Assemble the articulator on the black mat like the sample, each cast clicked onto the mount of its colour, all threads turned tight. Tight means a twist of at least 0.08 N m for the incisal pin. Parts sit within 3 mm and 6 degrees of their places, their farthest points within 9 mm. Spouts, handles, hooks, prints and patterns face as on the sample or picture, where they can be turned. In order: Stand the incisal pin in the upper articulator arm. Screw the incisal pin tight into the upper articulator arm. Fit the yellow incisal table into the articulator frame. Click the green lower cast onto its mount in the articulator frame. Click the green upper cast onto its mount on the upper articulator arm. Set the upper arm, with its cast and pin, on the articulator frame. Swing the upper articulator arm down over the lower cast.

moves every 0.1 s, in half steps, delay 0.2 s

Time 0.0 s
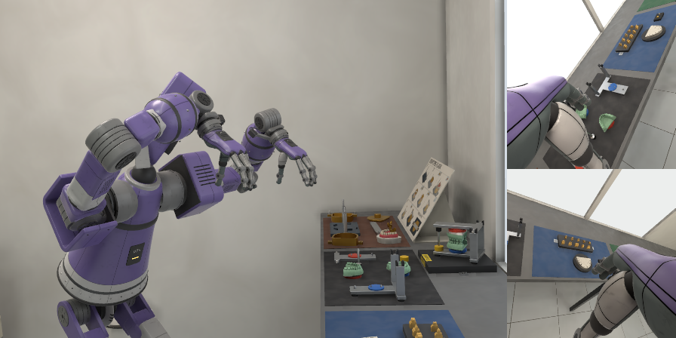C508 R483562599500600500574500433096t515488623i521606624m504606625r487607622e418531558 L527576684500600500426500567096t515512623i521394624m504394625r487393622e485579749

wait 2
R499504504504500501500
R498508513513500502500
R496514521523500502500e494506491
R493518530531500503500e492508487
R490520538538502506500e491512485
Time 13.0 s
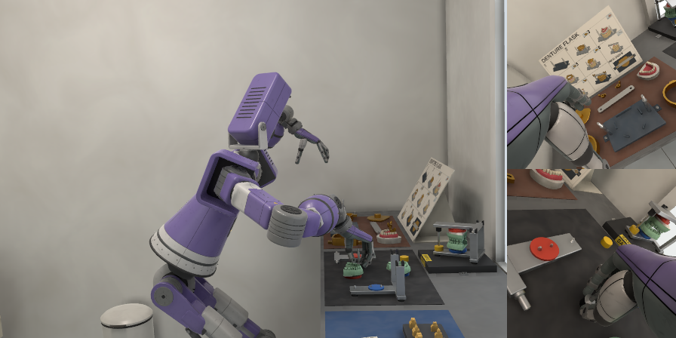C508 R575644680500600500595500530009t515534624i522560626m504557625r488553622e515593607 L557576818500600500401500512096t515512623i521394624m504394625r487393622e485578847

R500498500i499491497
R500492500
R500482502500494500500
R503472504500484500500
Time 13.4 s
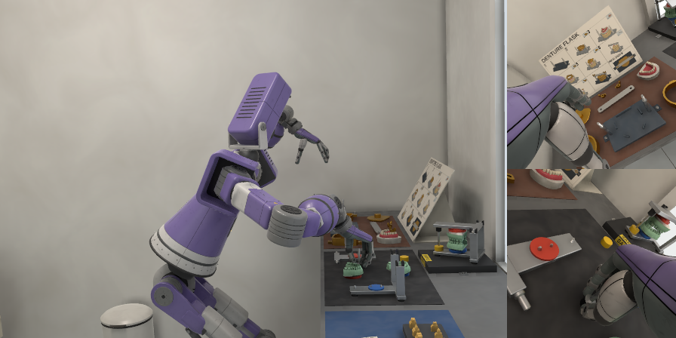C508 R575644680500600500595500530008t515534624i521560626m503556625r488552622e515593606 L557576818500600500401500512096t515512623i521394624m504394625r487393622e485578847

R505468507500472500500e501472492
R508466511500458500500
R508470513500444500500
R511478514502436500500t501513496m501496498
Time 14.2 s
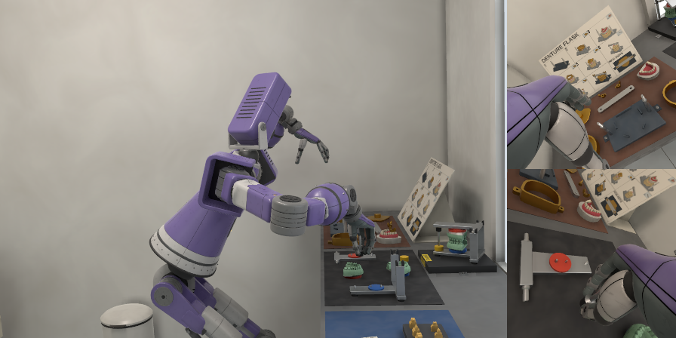C508 R578635685500600500557500582008t515535624i521560626m504556625r488552622e519586607 L557576818500600500401500512096t515512623i521394624m504394625r487393622e485579847

R511500516500428500500m500494497
R511500518500428500500
R511500518500430500500e553504546
R511502516500430500500e553502550
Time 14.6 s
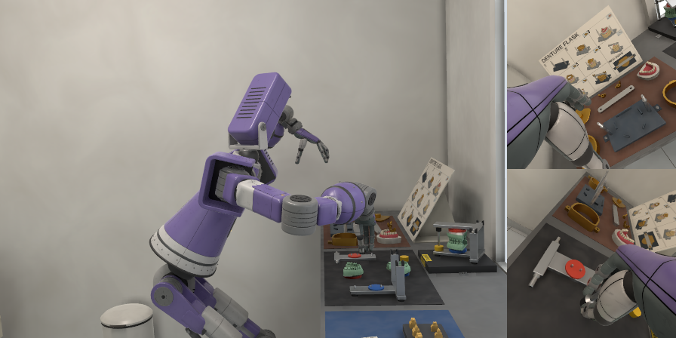C508 R581635688500600500518500598008t515535624i521560626m504556625r488552622e528588614 L557576818500600500401500512096t515512623i521394624m504394625r487393622e485579847

R511500516500428500500e557500557
R511500516500430500500
R511500518500430498500
R511500518500428498500
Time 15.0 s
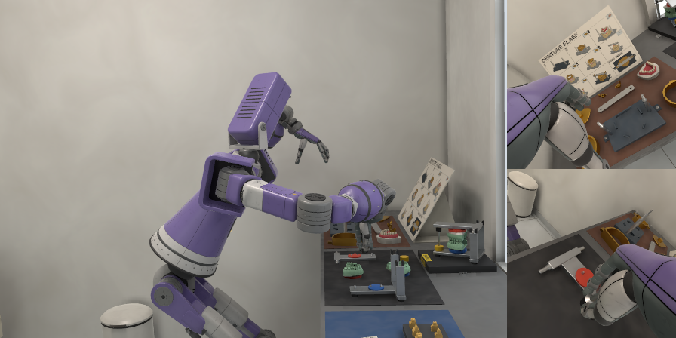C508 R583635692499600500469499595008t515535624i521560626m503556625r488552622e539589625 L557576818500600500401500512096t515512623i521394624m504394625r487393622e486579847

R511500518500430498500
R511500516500432500500e544486576
R511500516498432500500e540482578
R511498518498428500500e535478581
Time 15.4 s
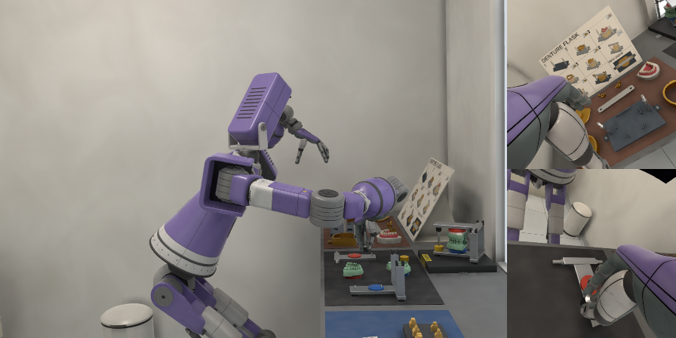C508 R585635695500600501427499569008t515535624i521560626m503556625r488552622e549588640 L557576818500600500401500512096t515512623i521394624m504394625r487393622e486579847

R511500518500428498500e530470576
R511500516500430498500t500513496e527456574
R511500516500430498500t500510497i499491497m501496498e523452575
R513500518500430500500t500512496i499490497m501495498e515466575
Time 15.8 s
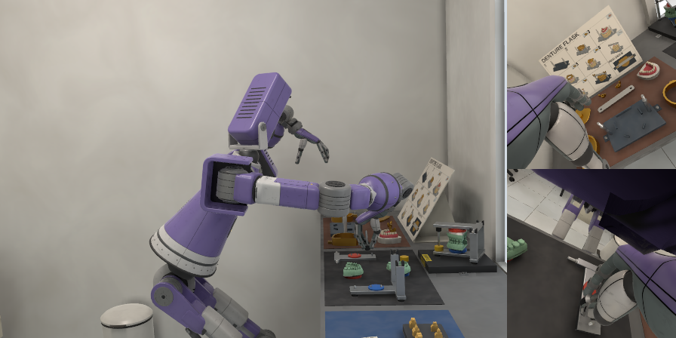C508 R587635699500600500402500519008t515535624i521559626m503556625r488552622e555582655 L557576818500600500401500512096t515512623i521394624m504394625r487393622e485578847

R513500516500432500500t501511497i499492497m501496498e509482565
R511502516500432500500e506486560
R509506515500440498500e504490544
R506510513500450498500e502492532
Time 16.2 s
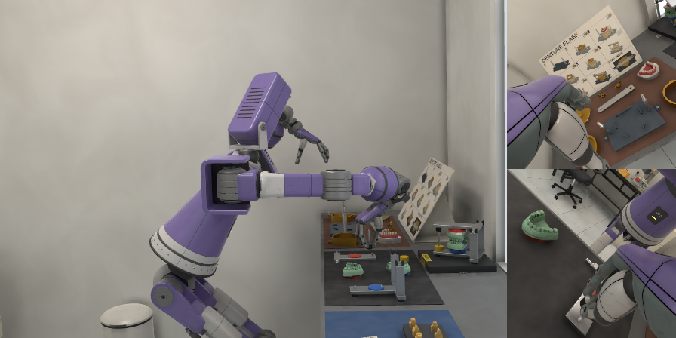C508 R590635702499600500403499477009t514534625i521559626m504556625r488552622e558577669 L557576818500600500401500512096t515512623i521394624m504394625r487393622e486579847

R506512509500464500500
R505512505500480500500
R502510502500492500500
R500506500
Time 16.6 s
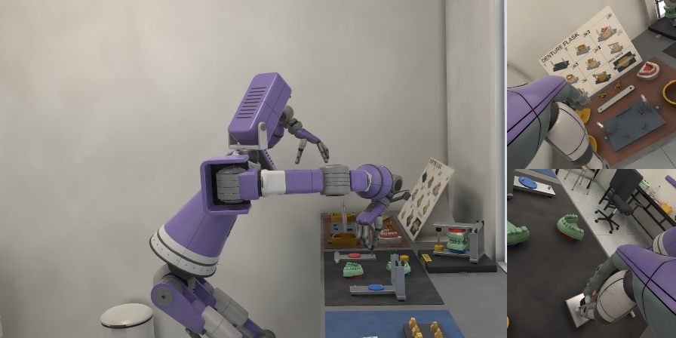C508 R591637704500600500415500447009t515534625i521559625m504556625r488552622e558576674 L557576818500600500401500512096t515512623i521394624m504394625r487393622e485579847

hold
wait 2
R500502500
R500506500
R502510500500498498500
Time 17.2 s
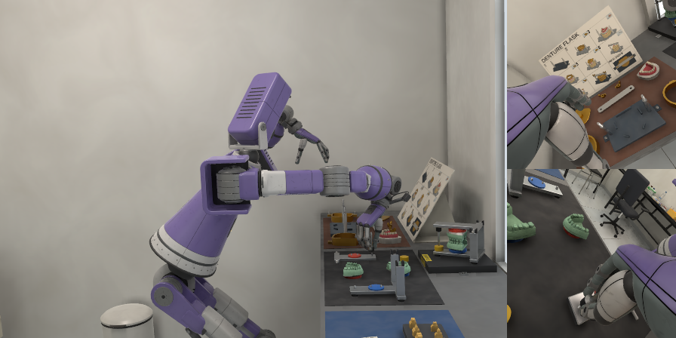C508 R591638704500600500416500446009t515534625i521559625m504556625r488552622e558577674 L557576818500600500401500512096t515512623i521394624m504394625r487393622e485579847

R502510500
R500510500
R500510500
R500510500e500516502
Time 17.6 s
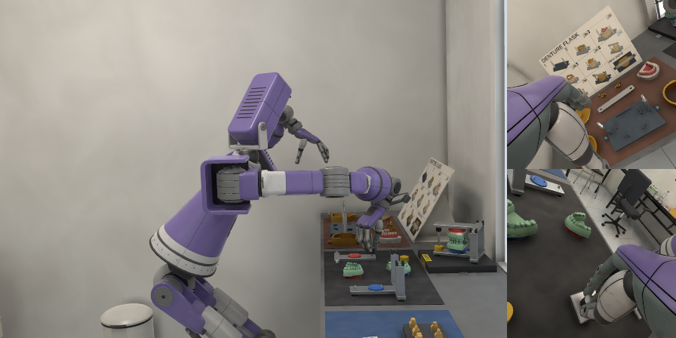C508 R592640704501600500417501445009t515534625i521559625m504556625r488552622e558578675 L557576818500600500401500512096t515512623i521394624m504394625r487393622e485579847

R500510500
R500510500
R500512500t500513496
R500500500t500516495i500490497
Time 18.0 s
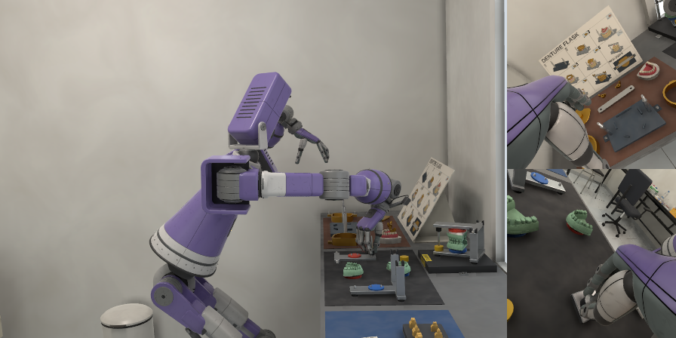C508 R591641704501600500417501445009t515534625i521559625m504556625r488552622e557580675 L557576818500600500401500512096t515512623i521394624m504394625r487393622e485578847

R500498500
hold
hold
hold
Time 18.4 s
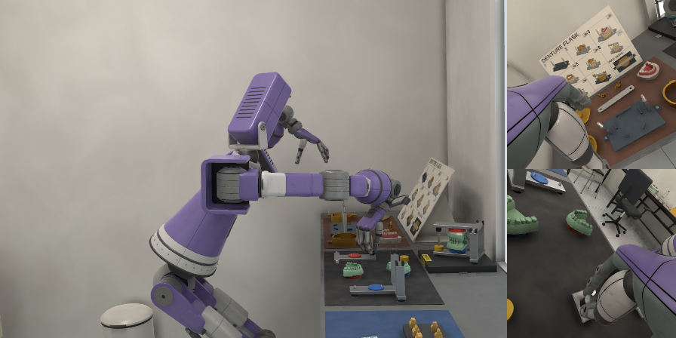C508 R592641704501600500417501445008t514534625i521559625m504556625r488552622e557580675 L557576818500600500401500512096t515512623i521394624m504394625r487393622e485578847

hold
R500500498500532500500t500512496i499492497
R500500498500564500500
R500502498500592500500t501512496
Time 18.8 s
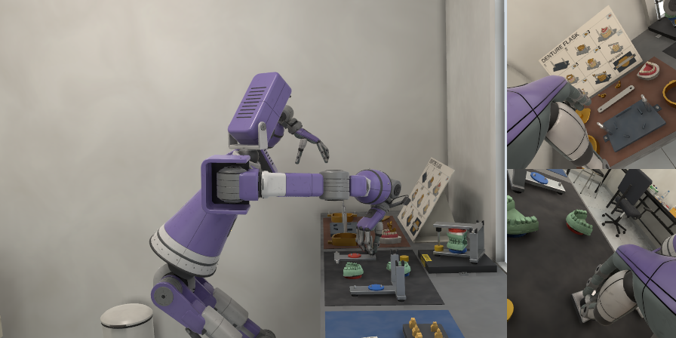C508 R591641704501600500410501457009t513534625i521559625m504556625r488552622e557580674 L557576818500600500401500512096t515512623i521394624m504394625r487393622e485578847

R498502500500602500500t503514495e497512450
R498502500502608500500t503516495i499491497
R500500500502612500500t503518494i499490496m500495498
R500500500502612500500e477510392
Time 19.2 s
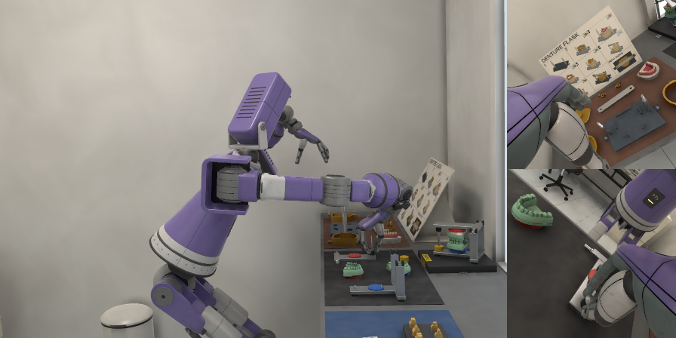C508 R591641704501600500404501527008t514534624i521558625m504556625r488552622e557583665 L557576818500600500401500512096t515512623i521394624m504394625r487393622e485578847

R500502500502612500500
R500500500502614500500e457502384
R500500500502614500500
R500502500502614500500e448486400
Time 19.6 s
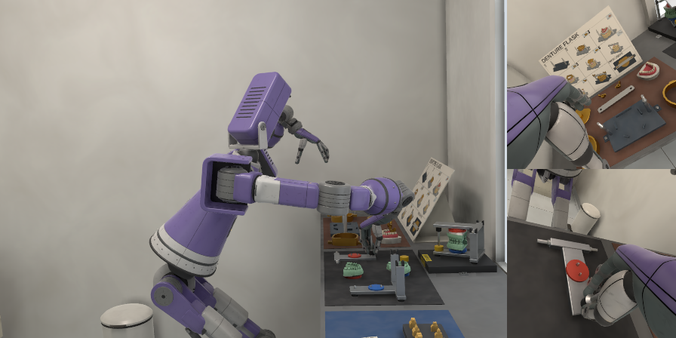C508 R591641704501600499443501582008t514534624i521559625m503556625r488552622e551585643 L557576818500600500401500512096t515512623i521394624m504394625r487393622e485578847

R500502500502608500500
R500500500502598500500e463462439
R500500500502588498500
R500502500500578498500
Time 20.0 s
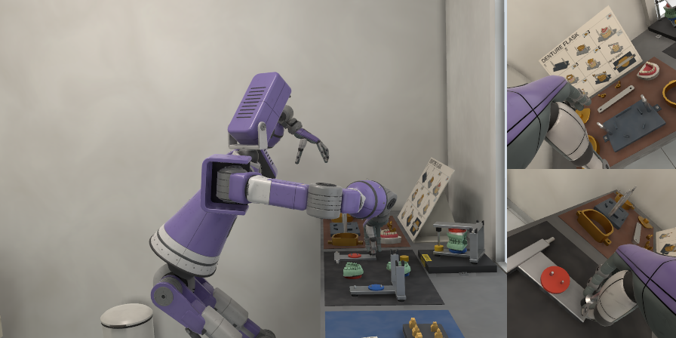C508 R591641704500600499516501599008t514535624i521559625m503556625r488552622e542580627 L557576818500600500401500512096t515512623i521394624m504394625r487393622e485578847

R498502500500576500500
R498502500502576502500e492498491
R498502500502576500500t503516495i499489496m501494498
R500502502500588500500
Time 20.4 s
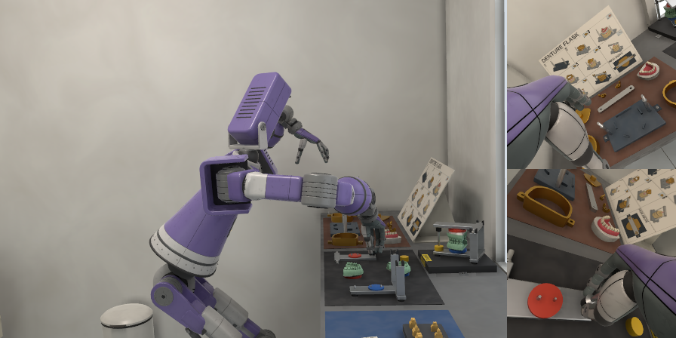C508 R591641704500600499564500577008t514535624i521559625m503556625r488552622e539575623 L557576818500600500401500512096t515512623i521394624m504394625r487393622e485578847

R500502502500596500500
R500502502500606500500
R500502500500612500500e544522567
R500502500500612500500
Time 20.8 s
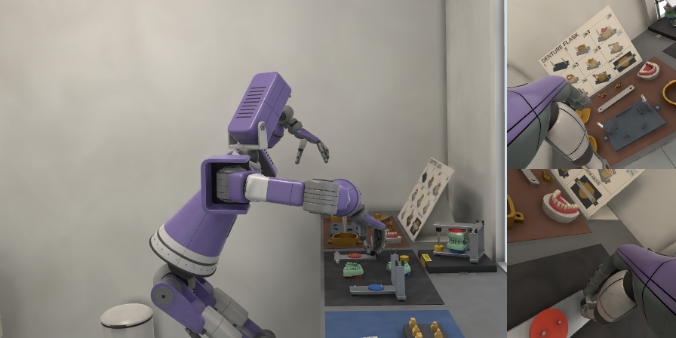C508 R591641704500600500598500522008t514534624i521559625m504556625r488552622e542581628 L557576818500600500401500512096t515512623i521394624m504394625r487393622e485578847

R500502500500612500500
R500502500498612502500e541516596
R500502500498612502500e540480599
R498502500498614502500e536450601
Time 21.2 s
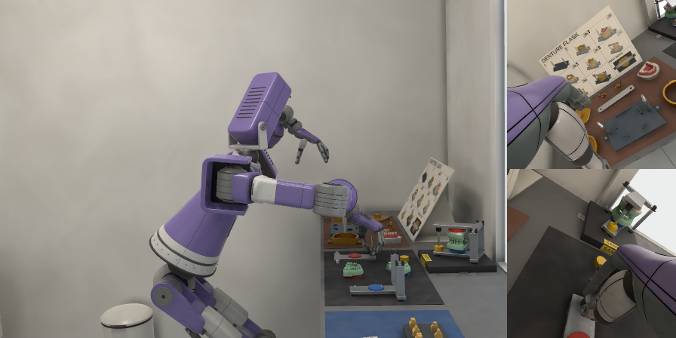C508 R592641704500600501579500439008t514534624i521559625m504556625r488552622e551585644 L557576818500600500401500512096t515512623i521394624m504394625r487393622e485578847

R498502500498614502500e527440597
R498502500498614502500e518444592
R498502500498610502500e510460581
R498500500498602500500e506476570
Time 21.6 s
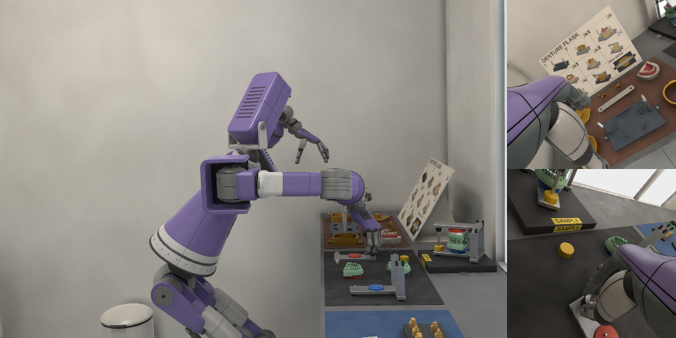C508 R592641704501600501512500401008t515534624i521559625m504556625r488552622e557574663 L557576818500600500401500512096t515512623i521394624m504394625r487393622e485578847

R500500500500586500500e503488550
R500500500500554500500
hold
Rt502514496i500491497m501496498
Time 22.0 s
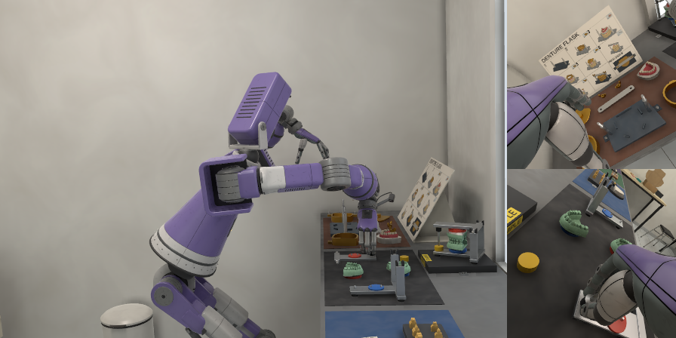C508 R592641704501600500464500407008t515534624i521559625m504556625r488552622e558571673 L557576818500600500401500512096t515512623i521394624m504394625r487393622e485578847

Rt501512497i500492498
Rt501509497i500494498m500497498
Rt500504499i499497499m500499499
R500502500t499500500i499500500m499500500
Rt500499500i499501500m500501500r500502500
R500502500500496500500t500498499i500502499m500502500r500503500
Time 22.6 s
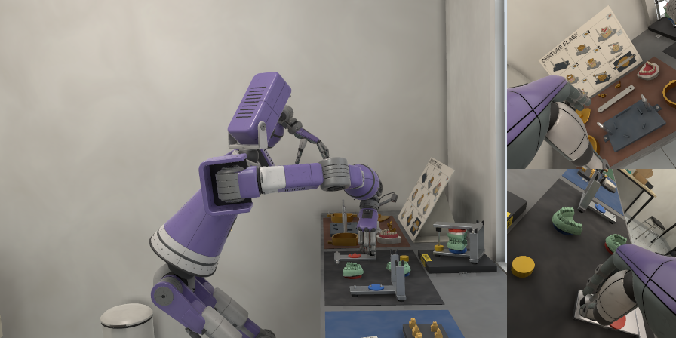C508 R592641704501600500463500407010t515533625i521560626m504556625r488552622e558571674 L557576818500600500401500512096t515512623i521394624m504394625r487393622e485578847

R500502500500468500500t500498499i500502499m500503500r500504500
R500500500500436500500t500495500i500505500m500507500r500506500
R500498500500408500500i500507500m500509500r500510500
R498498498500392500500t500497500i500504500m500506500r500510500
R498500498500382500500i500501500
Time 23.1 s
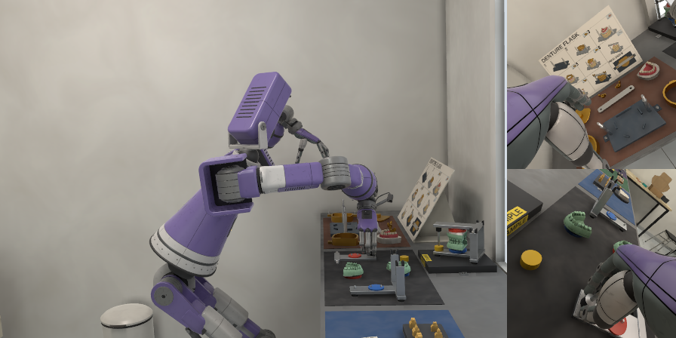C508 R592642704501600500491500400018t515529624i521564625m504561625r488558622e557568670 L557576818500600500401500512096t515512623i521394624m504394625r487393622e485578847

R500500498500382500500
R500500500500382500500e479464425
R500500500500380500500 Le502500500
R498500500500382500500
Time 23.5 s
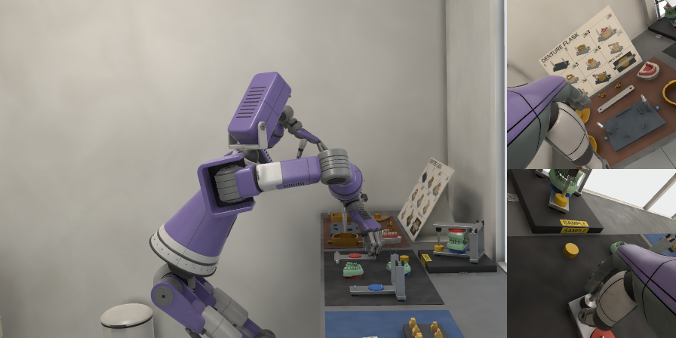C508 R592642704501600500568500426023t515527624i521566625m504566625r488566622e554561655 L557576818500600500401500512096t515512623i521394624m504394625r487393622e485579847

R500496498500380500500
R499502496500382502500e457486414
R502500498500384500500
R502498500502412500500e474478466
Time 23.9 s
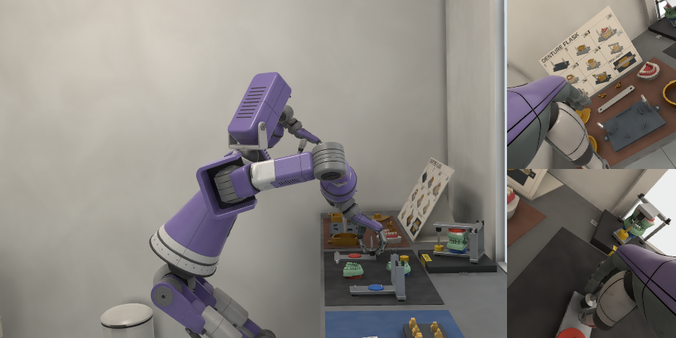C508 R591642704500600500600500502023t515527624i521566625m504566625r488566622e547556638 L557576818500600500401500512096t515512623i521394624m504394625r487393622e485578847

R504500499502438500500
R504500499500458500500
R502502500500464500500e499466518
R500500500500464502500
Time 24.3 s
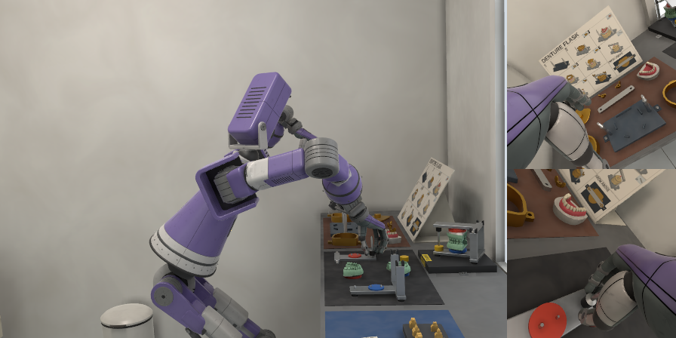C508 R591642704500600500581500559023t515527624i521566625m504566625r488566622e543552634 L557576818500600500401500512096t515512623i521394624m504394625r487393622e485578847

R498500500500464502500e505446552
R504498499500468500500e503462538
R504498499500474498500e501496506
R502500500500478498500e499532470
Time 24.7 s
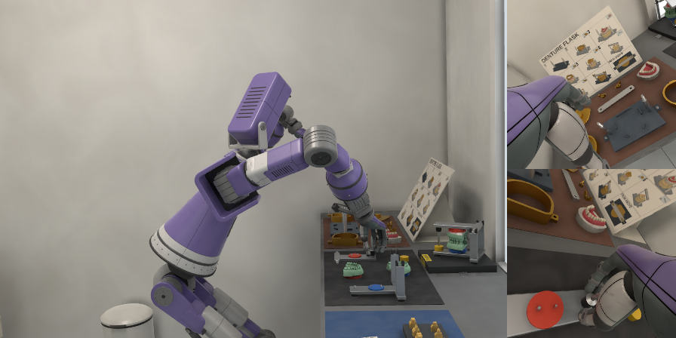C508 R591642704500600500564500577023t515527624i521566625m504566625r488566622e544543642 L557576818500600500401500512096t515512623i521394624m504394625r487393622e485578847

R498502500500480500500
R498502500500480502500
R500500500500480502500
R500500500500480500500
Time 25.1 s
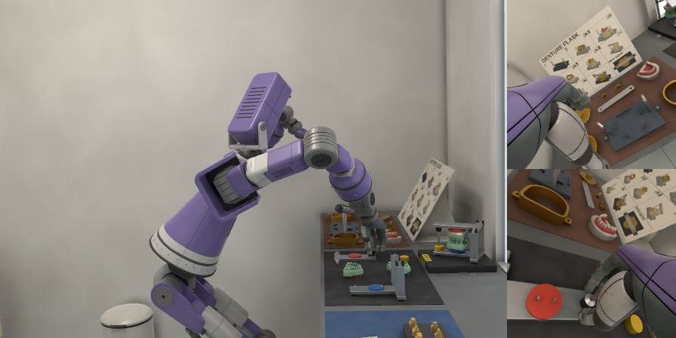C508 R591642704501600500553500585023t515527624i521566625m504566625r488566622e543551634 L557576818500600500401500512096t515512623i521394624m504394625r487393622e485578847

R502500498500480500500
R500500498500480500500e496546478
R500500500500480500500
R500500500500480500500e498542488
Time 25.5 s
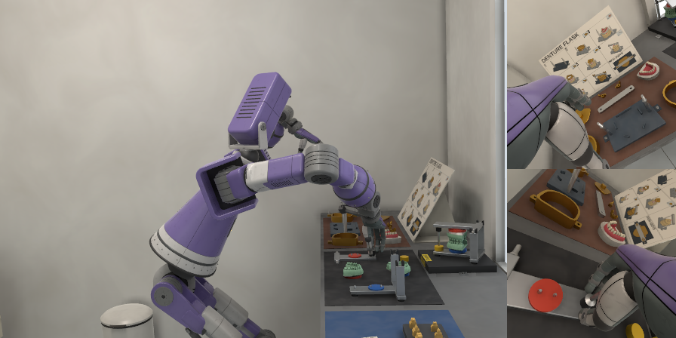C508 R592642704500600500541500591023t515527624i521566625m504566625r488566622e542561629 L557576818500600500401500512096t515512623i521394624m504394625r487393622e485578847

R500498502502478500500
R500500500500458500500e504566497
R502502500498426500500
R502502498498400500500
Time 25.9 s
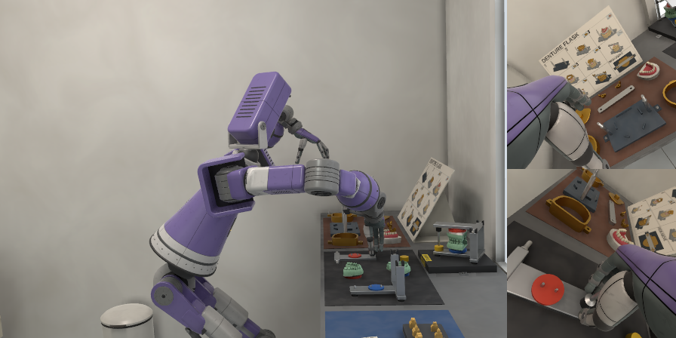C508 R591641704500600500520500598023t515527624i521566625m504566625r488566622e542571627 L557576818500600500401500512096t515512623i521394624m504394625r487393622e485578847

R502500502502386500500e544536580
R500500502500380500500
R501500504500378500500
R498500502498378500500e541500627
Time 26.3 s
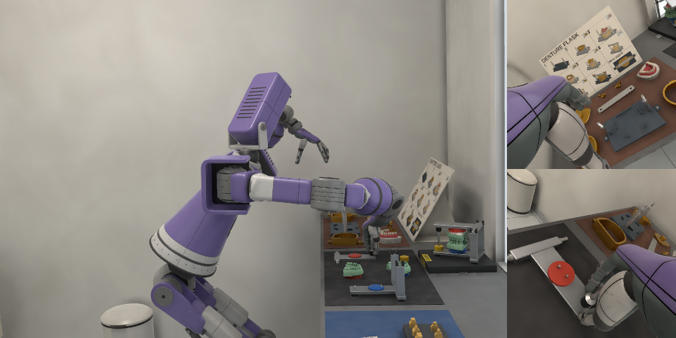C508 R592642704500600500457500590023t515527624i521566625m504566625r488566622e550580641 L557576818500600500401500512096t515512623i521394624m504394625r487393622e485578847

R500500502498378498500
R502498502498378498500e519486619
R500500502496378499500
R502498500496384499500
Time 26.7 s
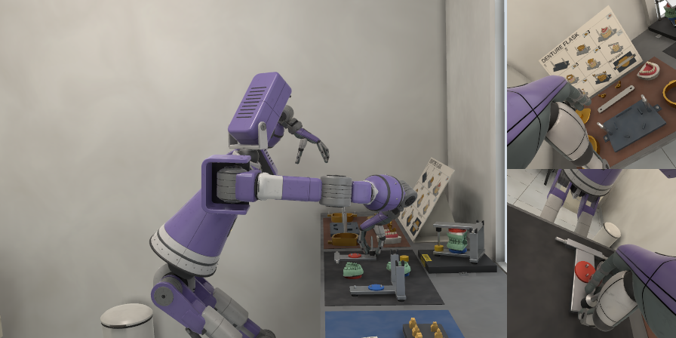C508 R591642704500600502402500518023t515527624i521566625m504566625r488566622e557581665 L557576818500600500401500512096t515512623i521394624m504394625r487393622e485578847

R502498500496398499500e499496541
R502498500498424498500
R502500500498462498500
hold
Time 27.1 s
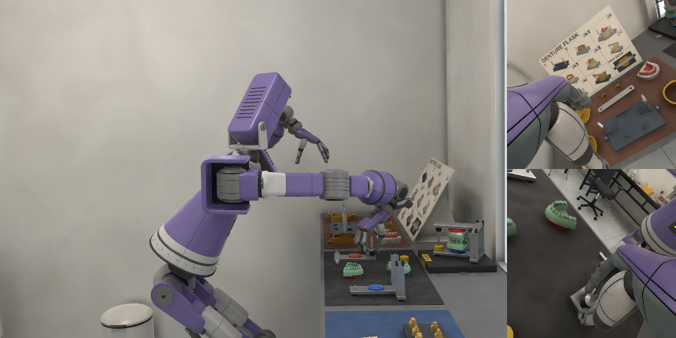C508 R591642704499600501414500450023t515527624i521566625m504566625r488566622e557580675 L557576818500600500401500512096t515512623i521394624m504394625r487393622e485578847

hold
R500498500
hold
hold
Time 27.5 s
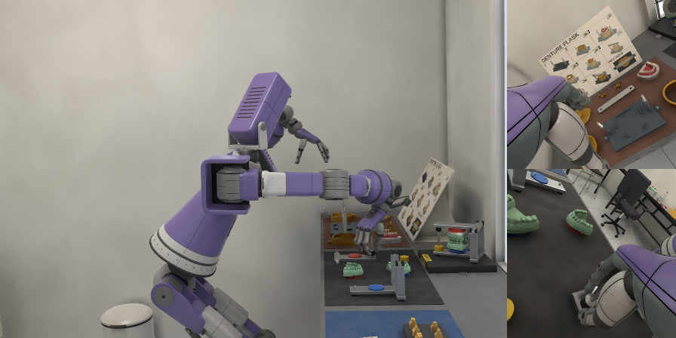C508 R592642704500600500416500445023t515527624i521566625m504566625r488566622e557579675 L557576818500600500401500512096t515512623i521394624m504394625r487393622e485578847

R502500500t500504500i500496500m500495500r500495500
R504498501
Rt500504500i500496500r500495500
R502500500500502500500t500504500i500496500m500495500r500494500
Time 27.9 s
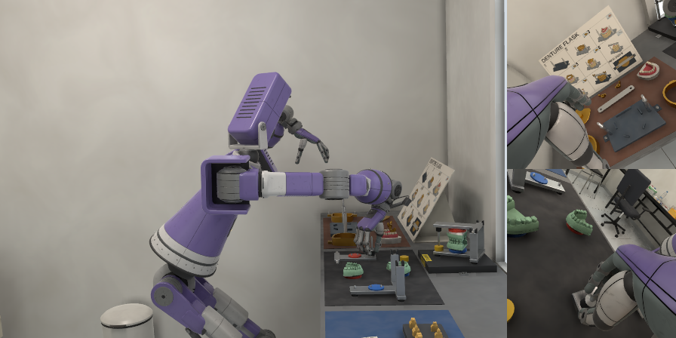C508 R592641704500600500416500445018t515530624i521564625m504562625r488563622e557579676 L557576818500600500401500512096t515512623i521394624m504394625r487393622e485578847

Ri500496500m500495500r500495500
R500500500500506500500t500503500i500501500m500498500r500494500
R500500500500532498500t500504500m500501500r500494500
R500500500500562498500t500503499i500497499m501498499r500497500
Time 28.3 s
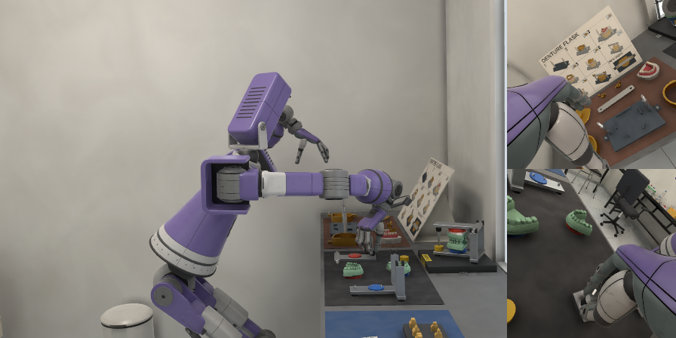C508 R592641704500600500415500447012t515533624i521561626m504559626r488557622e557579676 L557576818500600500401500512096t515512623i521394624m504394625r487393622e485578847

R500500498502588500500t501509497i500491498m501495498
R499502496502602500500t502513495i500489497m500494498e499512445
R500500498502608500500t502511496i499492498m500496498
R500500498500612500500t502512496m500496498
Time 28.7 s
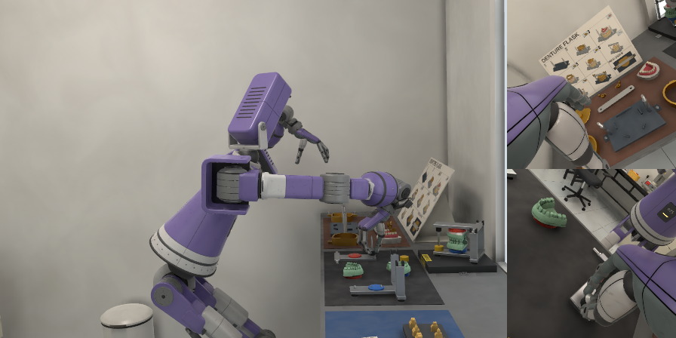C508 R592641704501600500400501499009t515535624i521560625m504558625r488554622e557582670 L557576818500600500401500512096t515512623i521394624m504394625r487393622e485578847

R498500498502612500500t502514495i499491497m501495498e478508386
R498500498502612500500
R498500498502612500500e457498382
R498500498502614500500m500495498
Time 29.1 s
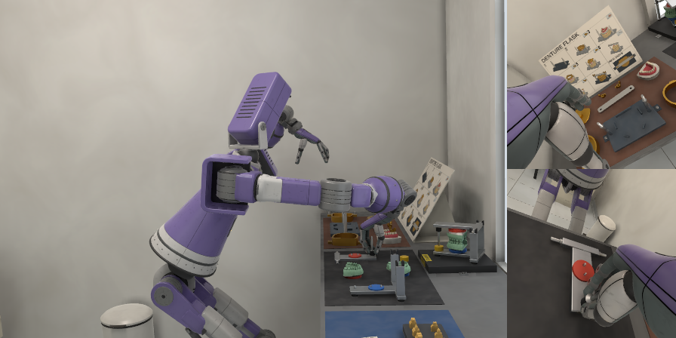C508 R592641704501600499428501570009t515535623i521560625m504558625r488554622e553584649 L557576818500600500401500512096t515512623i521394624m504394625r487393622e485578847

R498500500502614500500e448484400
R496500501502610500500
R496500503502596500500e463454441
R498500502502584498500
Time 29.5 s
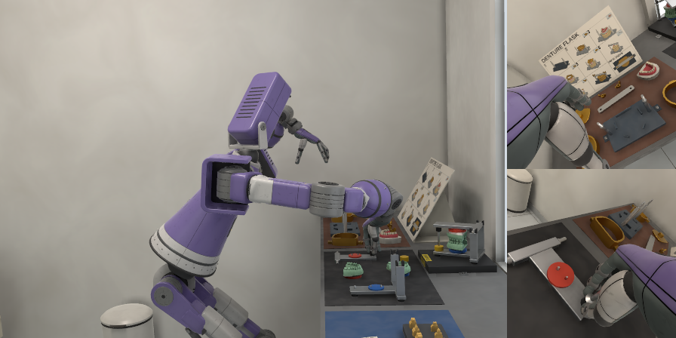C508 R592641704500600499499501600008t515536623i521560625m504558625r488554622e543581629 L557576818500600500401500512096t515512623i521394624m504394625r487393622e485578847

R498500502500576498500
R496500501500572500500
R496500501502570502500e492490491
R496500503502572502500t503514495
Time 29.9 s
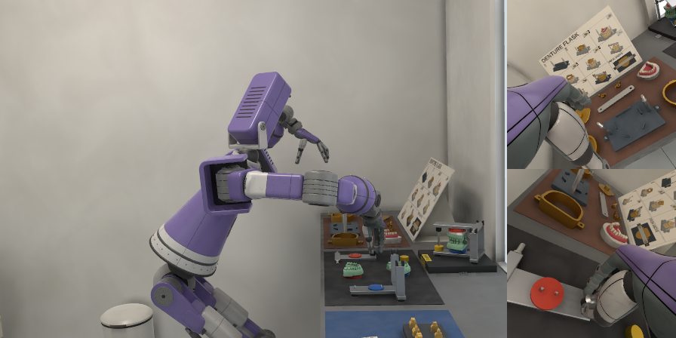C508 R591641704500600499557501582008t515535623i521560625m504558625r488554622e540571624 L557576818500600500401500512096t515512623i521394624m504394625r487393622e485578847

R498502502500580500500
R501500504500592498500
R501500504500602498500
R503500504500610500500e544522565
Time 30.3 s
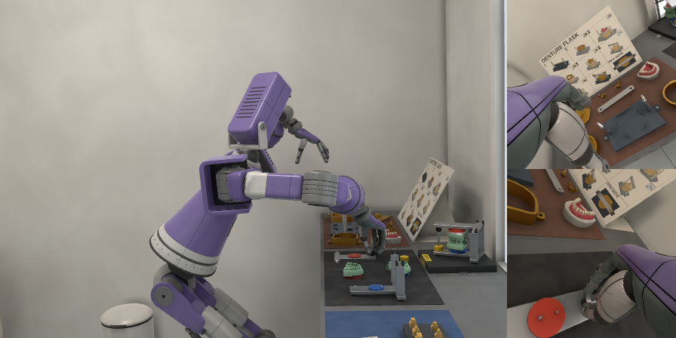C508 R591641704500600500589500545008t515536623i521560625m504558625r488554622e541575625 L557576818500600500401500512096t515512623i521394624m504394625r487393622e485578847

R503500504500614500500
R502500502498612500500
R500500502498614500500e543524594
R500502502498616502500e540500603
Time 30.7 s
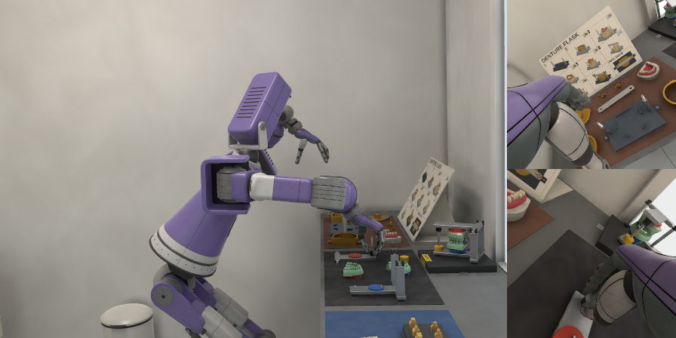C508 R591641705500600501596500471008t515536623i521560625m504558625r488554622e549580639 L557576818500600500401500512096t515512623i521394624m504394625r487393622e485578847

R500500502498612502500e534478602
R500500500498610502500e525462595
R500500500498612502500e518460590
R500500498498614502500e511458585
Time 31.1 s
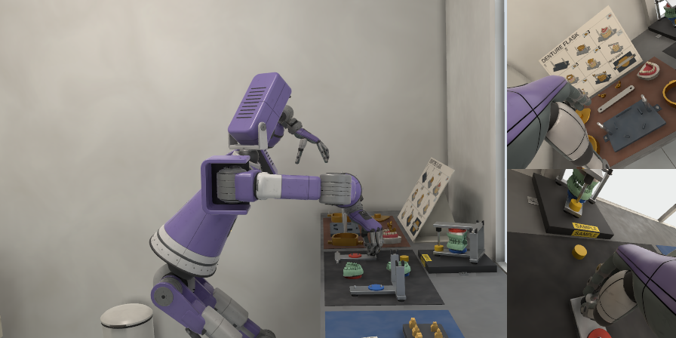C508 R592642705501600501547501412008t515536623i521560625m504558625r488554622e556577658 L557576818500600500401500512096t515512623i521394624m504394625r487393622e485578847

R500500500498604500500e504472570
R500500500500592500500
R500500500500562500500
R500500498500528500500
